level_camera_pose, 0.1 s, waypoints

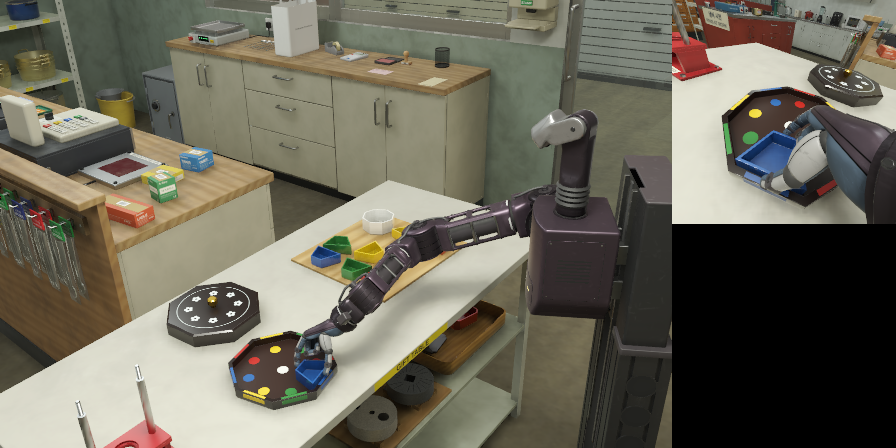R -105 970 1197, -21 86 -46, -88 3 47, 42, tips 12 3 105, 13 76 106, 5 38 53, -9 36 47, -19 35 43. Base. Camera 1013, -2 46 89, 100 5 0
R474743549479586454412503547042t500500500i500500500m500500500r500500500l500500500 B500500500

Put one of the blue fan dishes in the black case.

R474741549479586454412503547050t500494500i500506499m500499504r500498502l501499502 B500499500
